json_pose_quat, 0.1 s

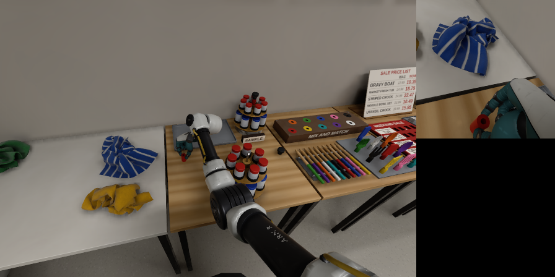R 646 -76 69, -13 16 -98, 76 65 0, 8, tips 15 31 124, 15 64 125, 6 44 69, -10 41 61, -21 39 55. Base. Head -16 38. Camera 105 -26 644, 72 -22 -66, -28 -96 2
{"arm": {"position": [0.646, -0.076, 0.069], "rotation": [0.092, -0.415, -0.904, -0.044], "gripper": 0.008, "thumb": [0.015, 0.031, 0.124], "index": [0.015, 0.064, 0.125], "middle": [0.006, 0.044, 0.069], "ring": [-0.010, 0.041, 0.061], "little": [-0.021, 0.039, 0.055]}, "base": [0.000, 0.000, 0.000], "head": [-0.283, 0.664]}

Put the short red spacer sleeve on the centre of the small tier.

{"arm": {"position": [0.628, -0.117, 0.114], "rotation": [0.094, -0.418, -0.903, -0.044], "gripper": 0.000, "thumb": [0.016, 0.037, 0.123], "index": [0.016, 0.059, 0.124], "middle": [0.006, 0.044, 0.067], "ring": [-0.010, 0.042, 0.059], "little": [-0.021, 0.040, 0.054]}, "head": [-0.286, 0.665]}
